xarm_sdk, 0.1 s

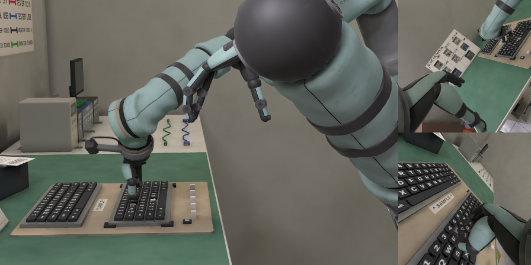R 614 -184 849, 0 0 -100, 19 -98 0, 5, tips 15 26 90, 15 50 92, 6 37 56. L 384 130 1064, 0 0 -100, -100 0 0, 81, tips 13 10 103, 18 -89 104, 3 -90 105. Base. Camera 274 975 1183, 17 -97 -17, -98 -17 -1
right.set_servo_cartesian([614.4, -184.3, 849.5, 179.8, 0.0, 11.2])
right.set_gripper_position(55)
right.move_thumb(14.7, 25.5, 90.3)
right.move_index(15.2, 50.0, 91.7)
right.move_middle(5.6, 36.6, 55.7)
left.set_servo_cartesian([384.1, 130.0, 1064.1, 179.9, 0.0, -90.0])
left.set_gripper_position(850)
left.move_thumb(12.8, 10.4, 103.3)
left.move_index(17.8, -89.1, 104.2)
left.move_middle(3.4, -89.6, 105.2)
base.move(0.0, 0.0, 0.0)

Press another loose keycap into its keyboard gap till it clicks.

right.set_servo_cartesian([614.6, -185.1, 847.3, 179.8, 0.1, 11.4])
right.set_gripper_position(0)
right.move_thumb(14.6, 28.4, 89.0)
right.move_index(15.9, 48.2, 90.9)
right.move_middle(5.5, 36.6, 55.6)
left.set_servo_cartesian([384.2, 129.0, 1063.9, 180.0, 0.0, -90.0])
base.move(0.1, 0.0, 0.0)
